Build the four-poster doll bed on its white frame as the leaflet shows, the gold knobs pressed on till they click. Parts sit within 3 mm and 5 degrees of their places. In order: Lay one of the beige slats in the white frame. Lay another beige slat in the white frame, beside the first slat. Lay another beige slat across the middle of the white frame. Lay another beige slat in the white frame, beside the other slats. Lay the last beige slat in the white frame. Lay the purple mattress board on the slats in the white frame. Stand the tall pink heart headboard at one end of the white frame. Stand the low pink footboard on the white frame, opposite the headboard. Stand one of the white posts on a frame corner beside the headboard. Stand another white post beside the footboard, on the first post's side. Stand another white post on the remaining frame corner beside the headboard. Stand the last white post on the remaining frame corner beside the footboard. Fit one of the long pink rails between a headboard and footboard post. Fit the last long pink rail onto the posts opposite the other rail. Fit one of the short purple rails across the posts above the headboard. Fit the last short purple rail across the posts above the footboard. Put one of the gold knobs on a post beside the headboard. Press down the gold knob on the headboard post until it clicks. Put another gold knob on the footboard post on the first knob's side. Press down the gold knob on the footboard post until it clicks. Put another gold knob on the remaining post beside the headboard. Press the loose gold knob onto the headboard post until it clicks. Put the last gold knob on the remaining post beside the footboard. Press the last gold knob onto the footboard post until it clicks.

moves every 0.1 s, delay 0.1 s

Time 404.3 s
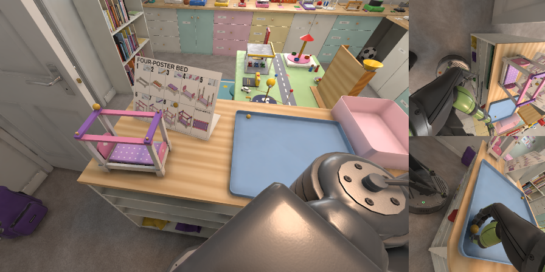C549 R632648299500600500407500536021t515527625i524564625m506563625r490540566l479539560e616556249 L385590274583518553522403498096t515512623i521394624m504394625r487393622l472396602e378535179 E463549

Rt500502499i500495500m501500500
Rt500506498i499499499m500499499
Rt501510497i499498499m500497498r500500497l500500498
Rt501511498i499499499l501500497
Ri499497499
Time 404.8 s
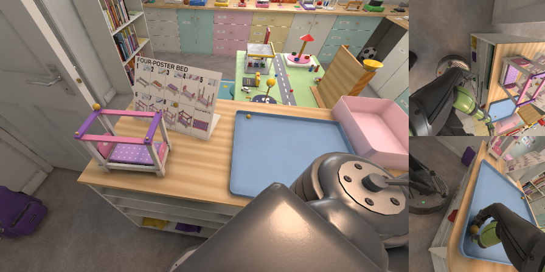C549 R631648299500600500407500536018t515528624i524562625m506561625r490540565l479539559e616556249 L385590274583518553522403498096t515512623i521394624m504394625r487393622l472396602e378535179 E463549

R499499502t501509498r500500497l501501497
R497493502
R493484503e500485497
R484477506r500500497l500500498
R474475510
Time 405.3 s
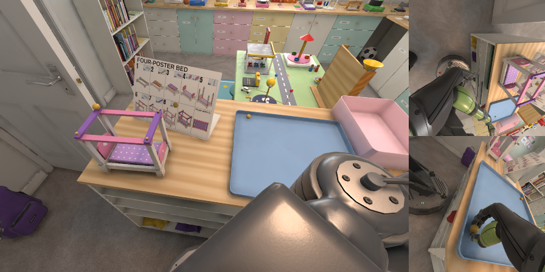C549 R630645299500600500407500536017t515529625i523562625m506561625r491540561l479539555e616553249 L385590274583518553522403498096t515512623i521394624m504394625r487393622l472396602e377535179 E463549

R464477513500499500500
R457480516500498500500i500496499r499501499l500501499
R454482518501497500500e498478503
R454484518501496501500
R453485518500495501500t500508498r500501499l500501499
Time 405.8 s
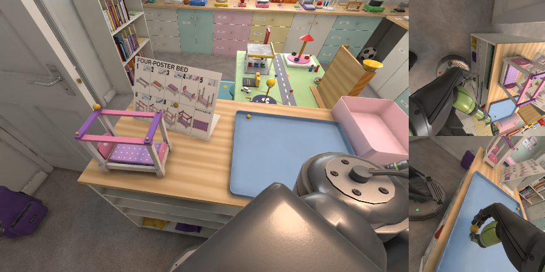C549 R611633306501600500406501534017t515529625i524562625m506561625r490541558l479540553e615540247 L385591274583518553522403498096t515512623i521394624m504394625r487393622l472396602e378535179 E463549

R453485518500494500500
R453485518500494500500
R454485517500494501500e501487521
R453485517500494501500
R453485518500494500500
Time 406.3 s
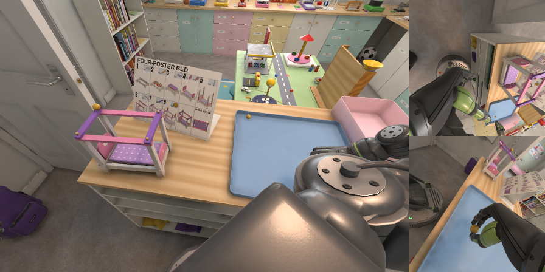C549 R582625317500600500402500522017t515529625i524562625m506561625r490542557l478541552e615530258 L385591274583518553522403498096t515512623i521394624m504394625r487393622l472396602e378535179 E463549

R453485518501494500500
R454485518501493501500
R454485517500493501500
R453486517500494500500
R453486518501494500500e494498541
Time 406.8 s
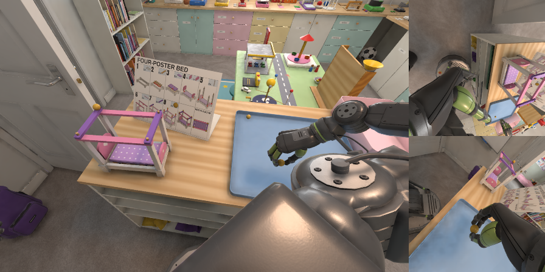C549 R559617325500600500401500511017t515529625i524562625m506561625r490542557l478541552e615528273 L385591274583518553522403498096t515512623i521394624m504394625r487393622l472396602e378535179 E463549

R454485518501494500500
R453485517500494501500
R453485517500494501500
R454485517500494500500
R454485517500494500500
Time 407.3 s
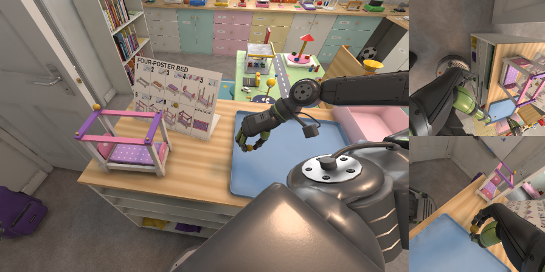C549 R533610335500600500400500499017t515529625i524562625m506561625r490542557l478541552e611531296 L385591274583518553522403498096t515512623i521394624m504394625r487393622l472396602e378535179 E463549

R454485517501494501500
R453485517501494501500
R453485517500494500500
R453485516500494500500
R454485516501494500500t502507499r500501500
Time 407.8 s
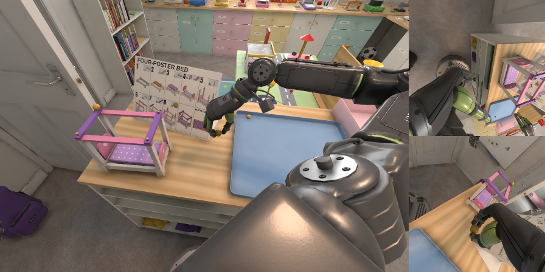C550 R508602344500600500401500487017t515529625i524562625m506561625r490542557l478541552e600552320 L385591274583518553522403498096t515512623i521394624m504394625r487393622l472396602e378535179 E463549

R454485516501494500500
R453484515500494500500
R454485515500495500500e445512527
R454485516501496500500t500508498
R455486515
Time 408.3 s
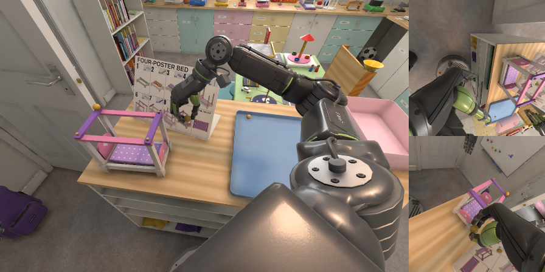C550 R480593354500600499403500475018t516529625i524562625m506561625r490542557l478541552e566569341 L385591274583518553522402498096t515512623i521394624m504394625r487393622l472396602e378535178 E463549

R459489513501499501500
R465493512501499501500
R475499509
R485504506
R494503502
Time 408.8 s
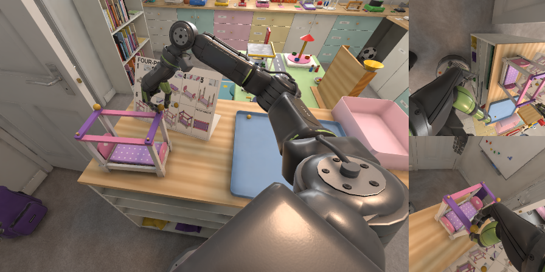C550 R462590361500600500404500473017t515529625i524562625m506561625r490542557l478541552e549569345 L385591274583518553522402498096t515512623i521394624m504394625r487393622l472396602e379535178 E463549

R500501500
hold
hold
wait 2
R502499499
R503499499
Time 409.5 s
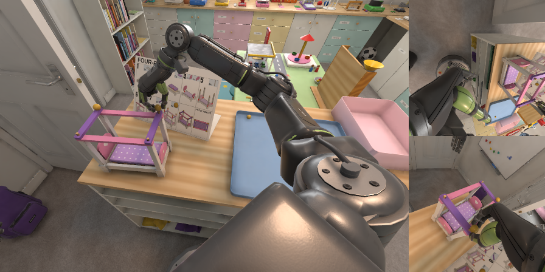C550 R460591362500600500404500473017t515529625i524562625m506561625r490542557l478541552e547570345 L385591274583518553522402498096t515512623i521394624m504394625r487393622l472396602e379535178 E463549

hold
hold
hold
R501498498
hold
R501499498
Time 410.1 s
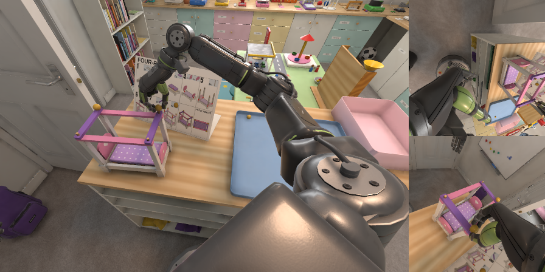C550 R460591361500600500404500473017t515529625i524562625m506561625r490542557l478541552e548570345 L385591274583518553522402498096t515512623i521394624m504394625r487393622l472396602e379535178 E463549

R501500499
R501501500
R501502500
R501503499
R501503499
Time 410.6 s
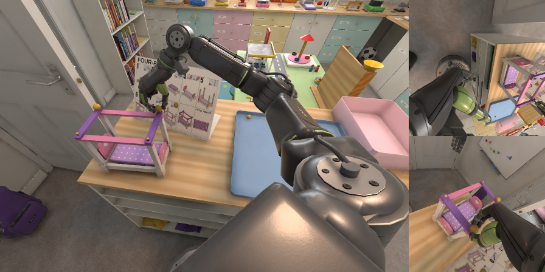C550 R460592361500600500404500473017t515529625i524562625m506561625r490542557l478541552e548570345 L385591274583518553522402498096t515512623i521394624m504394625r487393622l472396602e379535178 E463549

R501503499
R501503499
hold
R502500500
hold
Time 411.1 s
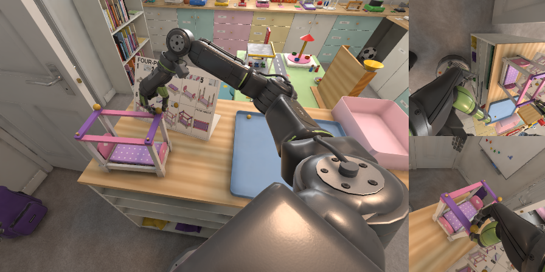C550 R460594361500600500404500473017t515529625i524562625m506561625r490542557l478541552e548571345 L385591274583518553522402498096t515512623i521394624m504394625r487393622l472396602e379535178 E463549

hold
Rt499510497i499495498m500496498
R501500500t500509498i499496499
Rt500503500i500499500m500499500
Rt501499500i500502500m500501500
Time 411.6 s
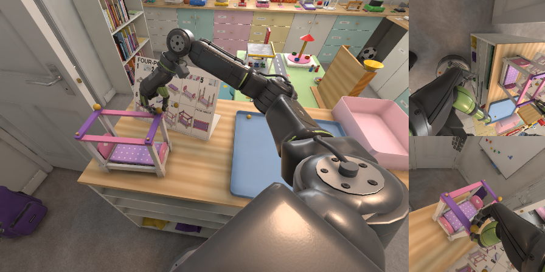C550 R460594361500600500404500473017t515529625i524562625m506561625r490542557l478541552e548571345 L385591274583518553522402498096t515512623i521394624m504394625r487393622l472396602e379535178 E463549

R501499499t501497500i500504500m500503500
Rt501495500i500505500m500505500
Rt500496499i500505500m500506500r500498503l500498502
Rt500498499i500502500m500504500r500497504l501498503
Rt500501499r500497504l500499506
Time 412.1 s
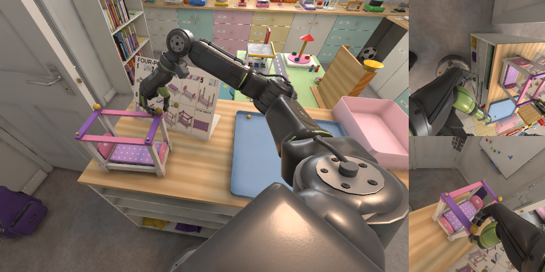C550 R460594361500600500404500473028t515524625i524568625m506567625r490541559l478540553e548571345 L385591274583518553522402498096t515512623i521394624m504394625r487393622l472396602e379535178 E463549

Rt500502500r500500506l501500506
R501495500t500507499i499498499m500497499r500501504l500500504
R502492500t500504500i500496500m500496500r500501504
R503490499t500504500m500496500
R504490499t499502501i500495501m500496501
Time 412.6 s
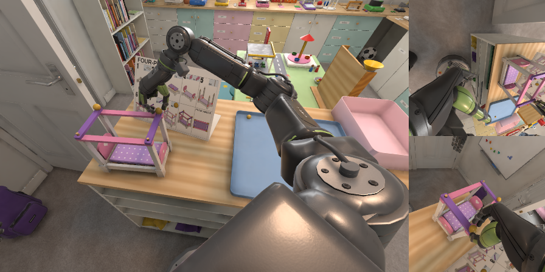C550 R460592361500600500404500473021t516529624i524565625m506565625r490540566l479539559e548570345 L385591274583518553522402498096t515512623i521394624m504394625r487393622l472396602e379535178 E463549

R503491500t499503500i500496500m500496500
R502494500t500503500i500495500m500495500
Rt500501500i500499500m500499500
R501498499t501505499i499497499m500498499r500500499
Rt500504500i500495500m500495500
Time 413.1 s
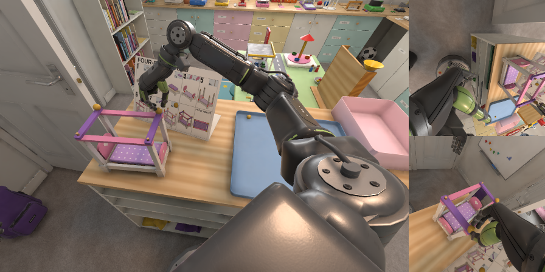C550 R461589361500600500404500473013t515532624i524560625m506560625r490540566l478539559e548569345 L385591274583518553522402498096t515512623i521394624m504394625r487393622l472396602e379535178 E463549

Rt500504500m500495500
Rt500503500
Rt500504500i500495500m500495500r500500501
Ri500495500m500495500
Rt500503500
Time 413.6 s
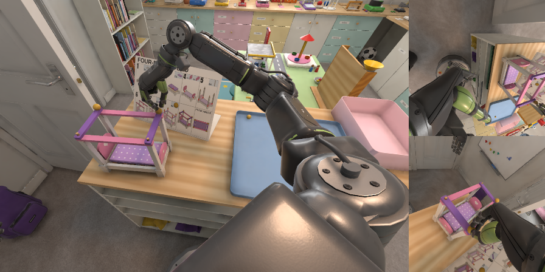C550 R461589361500600500404500473000t515538624i524554626m507554625r490540566l478539559e548569345 L385591274583518553522402498096t515512623i521394624m504394625r487393622l472396602e379535178 E463549

R501500500t500504500
R501503500t499500500
R502506499t500506498i499496498m499496498r500500499l500500499
R502506499t501512495i498493497m499494497r500500497l501500497
R502508500
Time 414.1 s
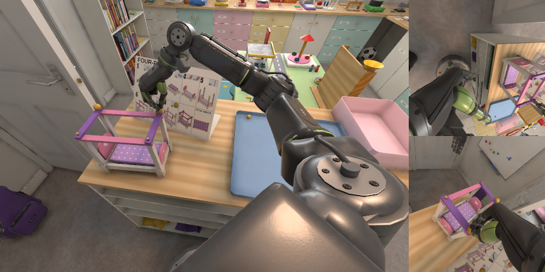C550 R460590361499600500404499473000t515541624i524550625m506549624r490540566l478539559e548569345 L385591274583518553522402498096t515512623i521394624m504394625r487393622l472396602e379535178 E463549

R502510501t502516494i498493497m500494498r500500497
R502512501t501512496i498493498m500496499r500500497l501500498
Rt500506498i499496499m500499500l500500498
Rr500500497
R503507500r499501498l500501499
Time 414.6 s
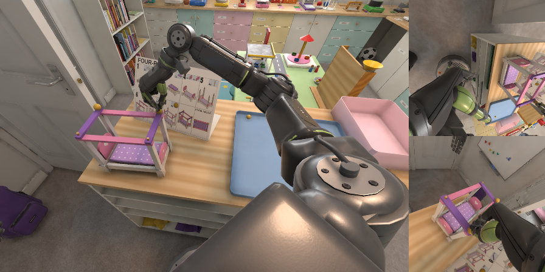C549 R460591362499600501404499473000t515541624i524548625m506547623r491540561l479539555e548570345 L385591274583517553522402498096t515512623i521394624m504394625r487393622l472396602e378535179 E463549

R503502500r499501499
R503496500l500501500
R502491499t501507498i499498499
R502491499t501509497m500498499r500501500
Rt501510497i499498499m500497499r500501499l500500499
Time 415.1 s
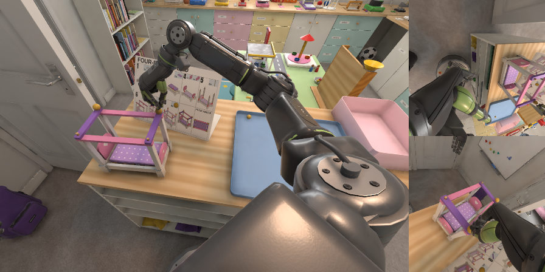C550 R461589361500600500404500473000t515540624i524547625m506548624r490541560l478540554e548569345 L385591274583518553522402498096t515512623i521394624m504394625r487393622l472396602e379535178 E463549

Rt501512496m500497498
Ri499497498m500496498r500501498
hold
Rt502513495l501501499
Rt501511497i499498499m499497499r500501498l500501498
Rt501503499i500502500m499500500r500501498
Rt500502499i500503500m499501500r500500501l500500501
Rr500499503l501499503
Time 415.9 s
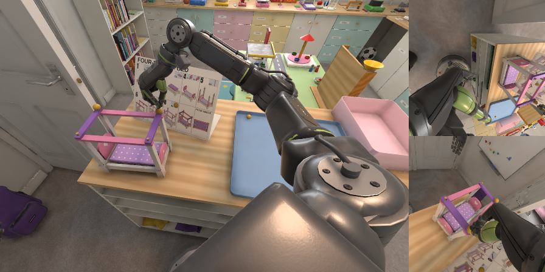C550 R461588361500600500404500473000t515540624i523547625m506549624r490543557l478541552e548569345 L385591274583518553522402498096t515512623i521394624m504394625r487393622l472396602e379535178 E463549

Rt500504498r500498504
R502496499t500503499i502506502m500501501r500500502
R503488499t500495500i502510502m501508501r500500502l501499502
R511483497t500486500i502517501m501516501r500500502l501498503e508491501
R526485494t500483501i500518500m501519501
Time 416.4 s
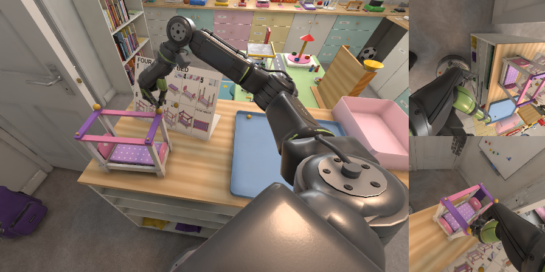C550 R461586361500600500404500473000t515540624i524552626m506551625r490542561l479540555e548568345 L385591274583518553522402498096t515512623i521394624m504394625r487393622l472396602e379535178 E463549

R539493492500499500500i500515498r500500502l500499502
R547503490500498500500m500507500r500500502l500500502
R550512490499497500500i499503499r500500502
R551516490499497500500
R550517489499496500500r500499501
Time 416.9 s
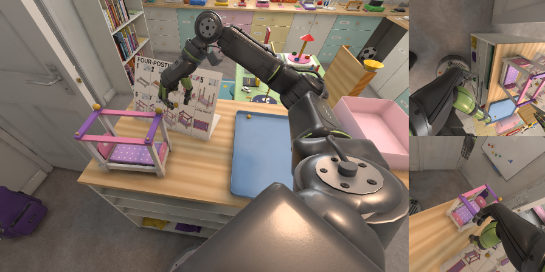C550 R481585357500600501404500471031t515524625i524570625m507570626r490541564l479538559e567567341 L385591274583518553522402498096t515512623i521394624m504394625r487393622l472396602e378535178 E463549

R549517489500495500500r500499501
R549517489500495500500
R550517489499496500500
R550517489499496499500
R549517489500495499500
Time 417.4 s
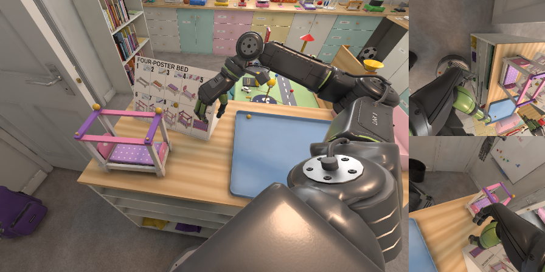C550 R508595351499600501407499464032t515523625i523570625m506570625r490540566l479539559e593559326 L385591274583518553522402498096t515512623i521394624m504394625r487393622l472396602e378535178 E463549

R549517489500495500500
R549516489499495500500
R549516489499495500500e514471473
R549517489500496500500
R550517489500496500500
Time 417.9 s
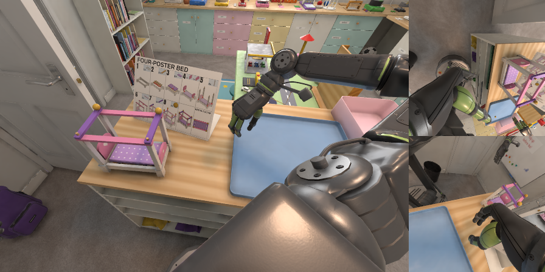C550 R534605345500600500410500456032t515523625i523570625m506570625r490540566l479539559e606539309 L385591274583518553522402498096t515512623i521394624m504394625r487393622l472396602e378535179 E463549

R549517489500495499500
R548517489500495499500
R549517489500495500500
R550517489500495500500
R549517489500495499500
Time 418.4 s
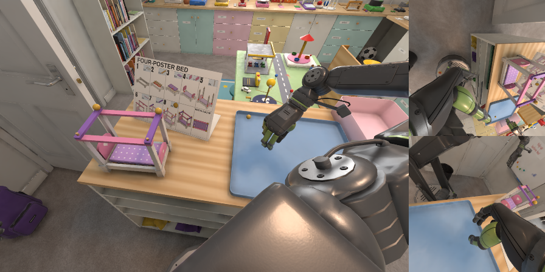C549 R561615340499600500414500448032t515523625i523570625m506570625r490540566l479539559e610530298 L385591274583518553522402498096t515512623i521394624m504394625r487393622l472396602e378535179 E463549

R548516489499495499500
R548516490499495500500
R548517490500496500500
R548517489500496499500
R548517489500496499500
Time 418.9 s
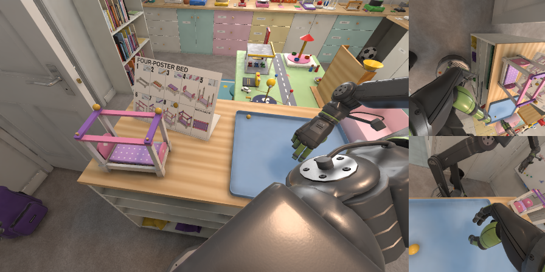C549 R588625334499600500419499441032t515523625i523570625m506570625r490540566l479539559e611530295 L385591274583518553522403498096t515512623i521394624m504394625r487393622l472396602e378535179 E463549

R548518489500497499500e503513501
R544519490500498499500e505519498
R538520491e506524498
R529519493e504522500
R517517496e502518501
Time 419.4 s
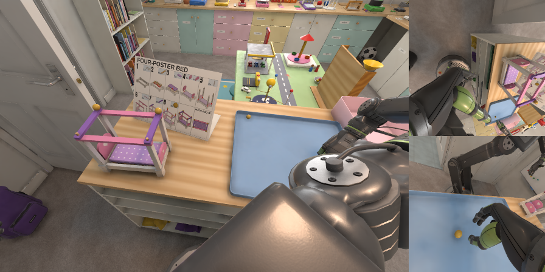C549 R613635329499600500422500438032t515523625i523570625m506570625r490540566l479539559e613539294 L385591274583518553522403498096t515512623i521394624m504394625r487393622l472396602e378535179 E463549

R508512498e501513503
R502505499e501507501
hold
hold
R500499500
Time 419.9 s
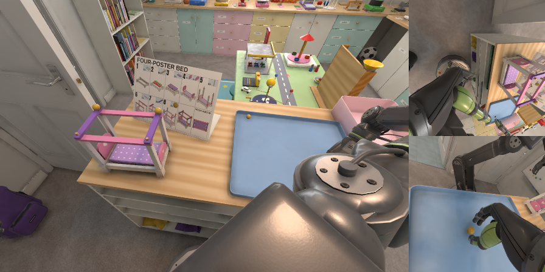C550 R618641328500600500422500438032t515523625i523570625m506570625r490540566l479539559e614545295 L385591274583518553522403498096t515512623i521394624m504394625r487393622l472396602e378535179 E463549

hold
hold
R499499500
hold
R497499500
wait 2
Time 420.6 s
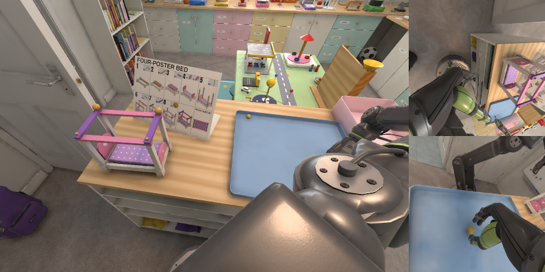C549 R618641328500600500422500438032t515523625i523570625m506570625r490540566l479539559e614545295 L385591274583518553522403498096t515512623i521394624m504394625r487393622l472396602e378535179 E463549

R499506499
R498514500
R498514501500499500500
R499510500
R500507499500500500500
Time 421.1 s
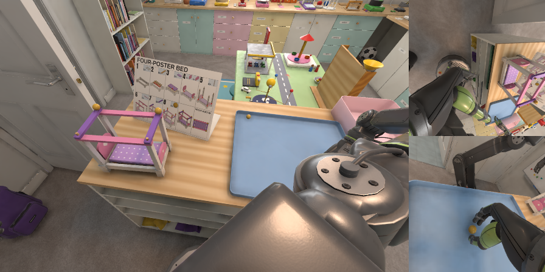C549 R617646328500600500422500437032t515523625i523570625m506570625r490540566l479539559e613547298 L385591274583518553522403498096t515512623i521394624m504394625r487393622l472396602e378535179 E463549

R500505500
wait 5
R500500499
hold
hold
Rt501506500i500496501m500495500
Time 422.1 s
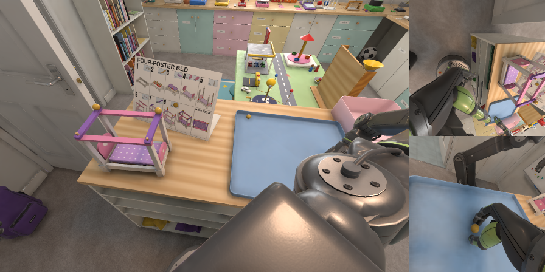C549 R617648328500600500422500437032t514523625i523570625m506570625r490540566l479539559e612548299 L385591274583518553522403498096t515512623i521394624m504394625r487393622l472396602e378535179 E463549

Ri500496500
Ri500495500m500495500
Rt500506500i500494500m500495500
Rt500506500m500495500
Ri500495500m500495500
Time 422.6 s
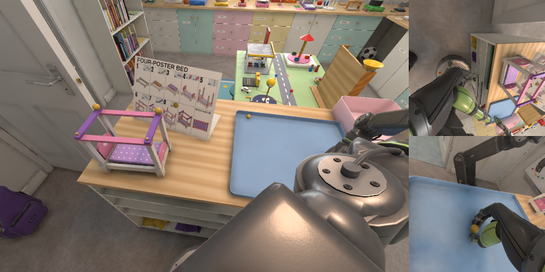C549 R617648328500600500422500437021t515528625i523564626m506564626r490540566l479539559e612548299 L385591274583518553522403498096t515512623i521394624m504394625r487393622l472396602e378535179 E463549

R499500499t500504499i500498500m500499500
Rt501508498i500497499m500498499r500500499
Rt501511497i500496499m500497498r500500497l500500498
Rt501510497l501500497
R499498499t501511497i499495498m500495498r500500497
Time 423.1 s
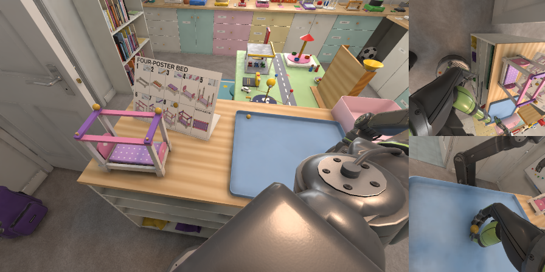C549 R617648328500600500422500437017t515530625i524562626m507562625r490540563l479539558e612548299 L385591274583518553522403498096t515512623i521394624m504394625r487393622l472396602e378535179 E463549

R497491499r500500497l501501497
R493483500t501510498
R483477500i499495499r500500497l500500498
R472474500l500501498
R461475501500501500500
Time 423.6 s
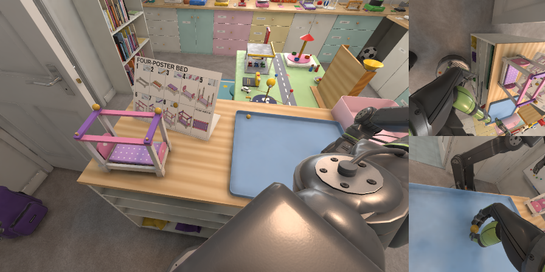C550 R612641328500600500422500437017t515530625i524562626m507562625r490540560l479539554e614545295 L385590274583518553522403498096t515512623i521394624m504394625r487393622l472396602e377535179 E463549

R454477501r500501498
R451480502500501500500
R450482502500502501500l500501499
R450483502500503501500r499501499
R451483501
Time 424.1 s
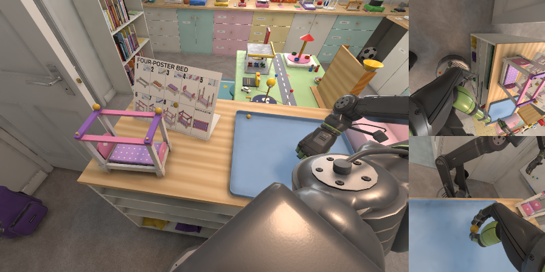C549 R587629329500600500421500439017t515530625i524562626m507562625r490541558l479541552e615538289 L385591274583518553522403498096t515512623i521394624m504394625r487393622l472396602e378535179 E463549

R451482501500503501500
R450482502500504501500
R450483502500503500500
R451483501500503500500
R451483501500504501500
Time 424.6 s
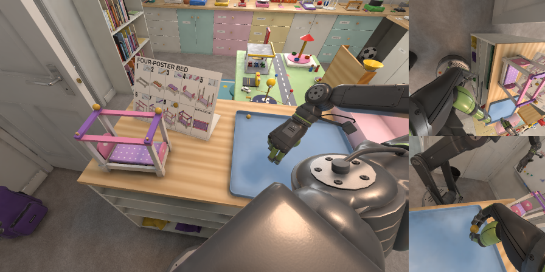C549 R559620330501600500418501443017t515530625i524562626m507562625r490542557l479541552e614538292 L385591274583518553522403498096t515512623i521394624m504394625r487393622l472396602e378535179 E463549

R450483502500504501500
R450483502500503501500
R451482501500503501500
R451482501500504500500
R451483502500504500500
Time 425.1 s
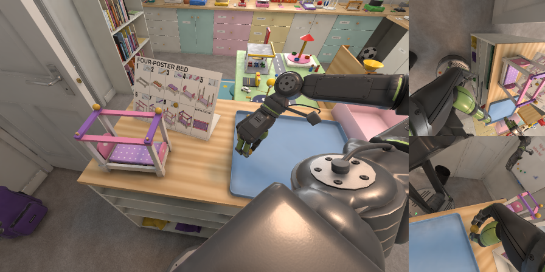C549 R532611331500600500414500449017t515530625i524562626m507562625r490542557l479541552e610542303 L385591274583518553522403498096t515512623i521394624m504394625r487393622l472396602e378535179 E463549

R451483502500503501500
R450482501501503501500
R450482501501504500500
R451482501500504500500
R451483501500503501500
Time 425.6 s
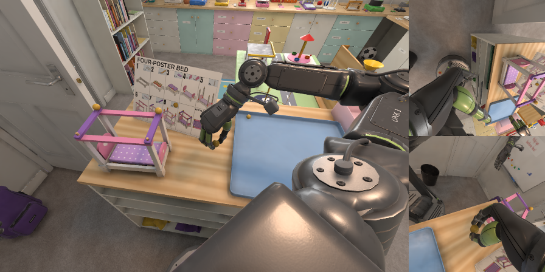C550 R505602332501600500411501454017t515530625i524562626m507562625r490542557l479541552e598553322 L385591274583518553522402498096t515512623i521394624m504394625r487393622l472396602e378535179 E463549

R451483500500503501500e458510532
R451482500501504500500e457507529
R452481501501504500500e453505526
R452482501500503501500e453504522
R452483501500503501500e450499519
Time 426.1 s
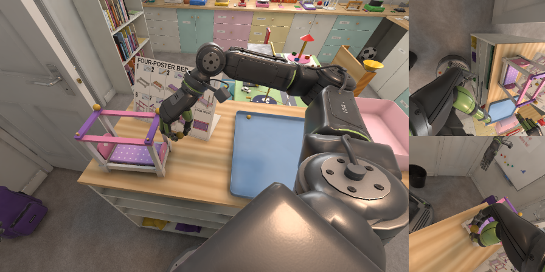C550 R478592333500600500408500460017t515530625i524562626m507562625r490542557l479541552e574560339 L385591274583518553522402498096t515512623i521394624m504394625r487393622l472396602e378535179 E463549

R452483501501504500500
R452482500501504501500
R452482500501503501500
R452482501500503501500t502510497r500501500
R452482501500503501500
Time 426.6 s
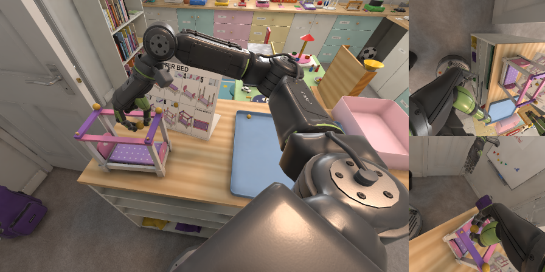C550 R451583333500600500406500466017t515530625i524562626m507562625r490542557l479541552e547557347 L385590274583518553522402498096t515512623i521394624m504394625r487393622l472396602e379535178 E463549

R452482501501503501500
R452482501501503500500
R452483502501503501500e453483490
R452485502501503501500
R453490502
